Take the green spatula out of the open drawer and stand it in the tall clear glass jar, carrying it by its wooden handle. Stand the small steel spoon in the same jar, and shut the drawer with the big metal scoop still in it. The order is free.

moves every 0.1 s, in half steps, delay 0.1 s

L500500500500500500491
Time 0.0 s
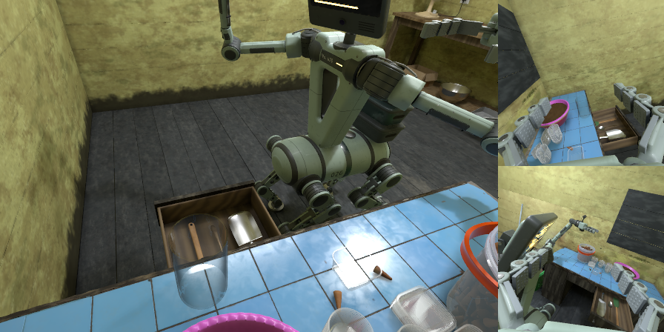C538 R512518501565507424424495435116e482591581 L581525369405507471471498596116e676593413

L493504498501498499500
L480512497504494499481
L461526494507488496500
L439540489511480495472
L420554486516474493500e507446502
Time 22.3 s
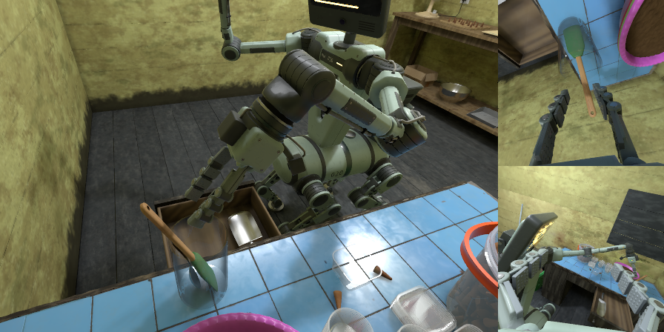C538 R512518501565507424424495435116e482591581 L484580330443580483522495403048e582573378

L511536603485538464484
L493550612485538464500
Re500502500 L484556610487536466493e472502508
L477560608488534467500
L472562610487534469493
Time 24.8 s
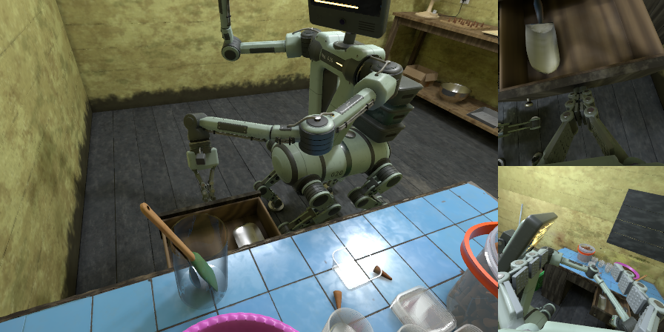C538 R512518501565507424424495435116e482591581 L477654398518587453407500464000e546591400

L539500405
L539500405
L537500406
L536500410
L533498419
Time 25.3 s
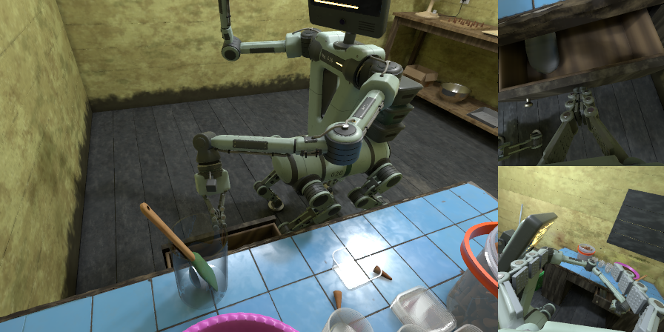C538 R512518501565507424424495435116e482591581 L487654373518587454407500464000e559589390

L528498431
L522498445
L516498456
L513500468
L509500475e511490495
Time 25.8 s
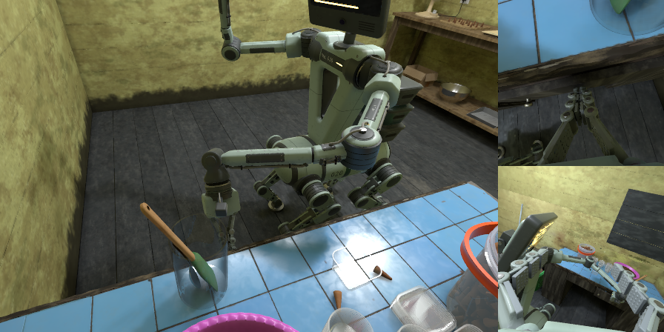C538 R512518501565507424424495435116e482591581 L494654355518587454407500464000e567588385

L507500482
L505500487
hold
hold
L498498504497500500513
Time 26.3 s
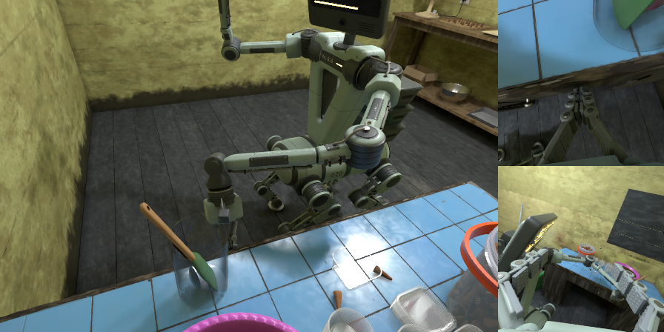C538 R512518501565507424424495435116e482591580 L495654352518587454407500464000e568587385

L493496518497500500540
L484490541500500500540
L478486555500500500540
L478484555500500500540
L479482553500500500540
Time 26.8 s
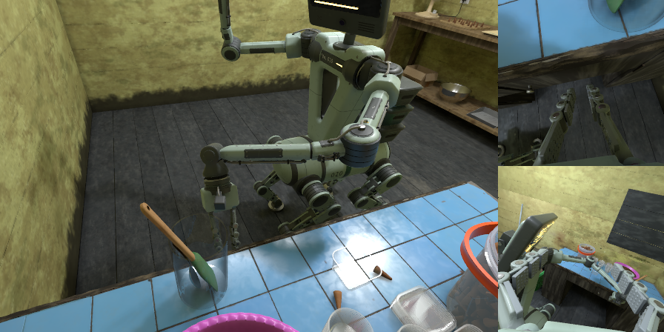C538 R512518501565507424424495435116e482591580 L492651360518586453407500463032e566587386

L478478552500500500540
L481478549500500500540
L481478546501500499540
L482480542501500499535
L487484532
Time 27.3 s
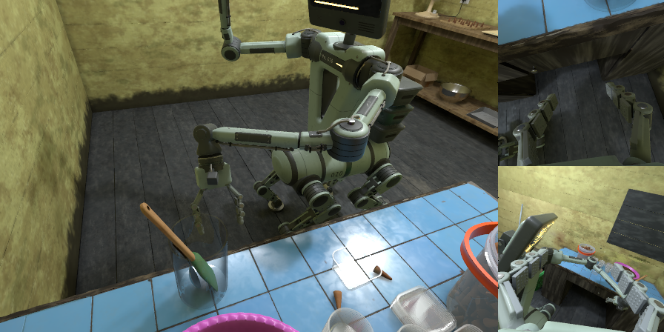C538 R512518501565507424424495435116e482591580 L486645374518587453407500464102e560585389

L492492521
L496496510
hold
hold
hold
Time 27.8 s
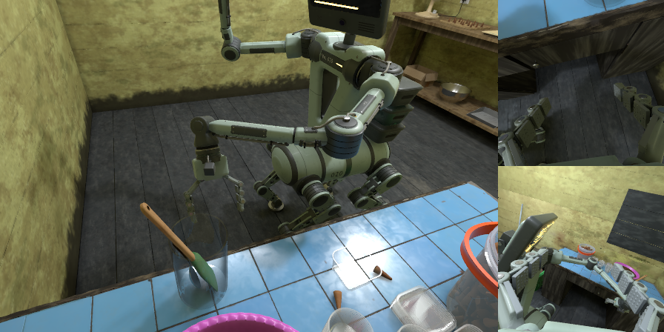C538 R512518501565507424424495435116e482591580 L485644378518587453407500464116e557585391

hold
hold
hold
hold
hold
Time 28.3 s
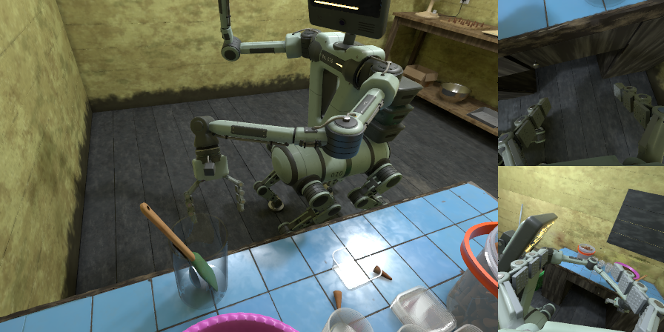C538 R512518501565507424424495435116e482591580 L485644378518587453407500464116e557585391

hold
hold
hold
hold
hold
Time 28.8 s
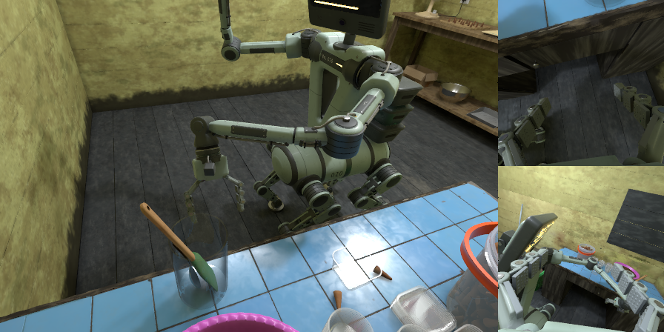C538 R512518501565507424424495435116e482591580 L485644378518587453407500464116e557585391

done
